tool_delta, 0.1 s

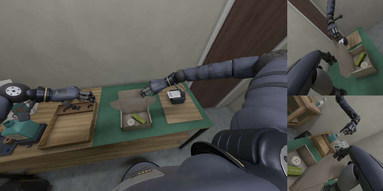R 31 464 404, -49 85 18, -82 -38 -44, 77, tips 15 1 124, 24 93 126, 7 92 125, -10 40 66, -21 39 59. L -303 406 288, 23 95 20, -88 29 -37, 76, tips 15 -1 125, 24 -92 126, 6 -93 125, -10 -40 66, -21 -39 60. Base. Camera 726, 0 76 65, 100 0 0

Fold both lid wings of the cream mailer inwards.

R495463494497512485499t500500500i500499500m500499500l499500500 L489478525505501518501t500500500i500499500m500500500r500500500l500501500 B500500500
